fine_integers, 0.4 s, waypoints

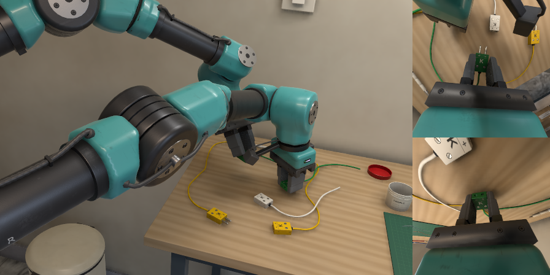R 861 -4 25, 13 -1 -99, 7 100 0, 25. L 795 96 77, 4 -60 -80, -100 -6 0, 24. Camera 247 -541 537, 50 73 -46, 84 -54 6
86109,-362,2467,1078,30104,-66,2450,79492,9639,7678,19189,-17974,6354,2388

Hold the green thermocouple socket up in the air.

85526,-564,3006,5275,29676,-326,1213,79498,9639,7683,19193,-17954,6364,1236
